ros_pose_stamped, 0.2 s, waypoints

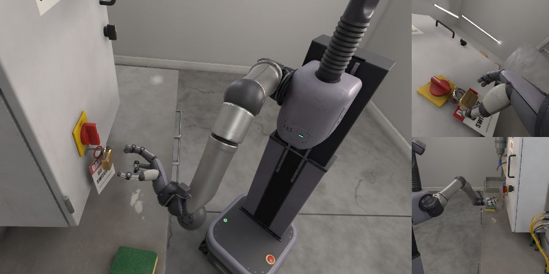R 559 -225 1050, 66 -68 31, -72 -70 -1, 64, tips 13 1 105, 20 77 105, 5 78 105, -9 34 55. Camera 765 151 1531, -59 -44 -68, -67 73 11
pose: {position: {x: 0.5587, y: -0.2253, z: 1.0501}, orientation: {x: 0.537, y: -0.233, z: 0.748, w: 0.312}}
gripper: {position: 0.0641}
thumb: {thumb_x: 0.0127, thumb_y: 0.0007, thumb_z: 0.1048}
index: {index_x: 0.0202, index_y: 0.0773, index_z: 0.1052}
middle: {middle_x: 0.0051, middle_y: 0.0776, middle_z: 0.1052}
ring: {ring_x: -0.0086, ring_y: 0.0337, ring_z: 0.0555}

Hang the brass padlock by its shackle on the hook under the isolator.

pose: {position: {x: 0.5203, y: -0.1851, z: 1.0427}, orientation: {x: 0.578, y: -0.254, z: 0.714, w: 0.302}}
gripper: {position: 0.0644}
thumb: {thumb_x: 0.0129, thumb_y: 0.0004, thumb_z: 0.1047}
index: {index_x: 0.0202, index_y: 0.0775, index_z: 0.1052}
middle: {middle_x: 0.0051, middle_y: 0.0778, middle_z: 0.1052}
ring: {ring_x: -0.0086, ring_y: 0.0337, ring_z: 0.0556}
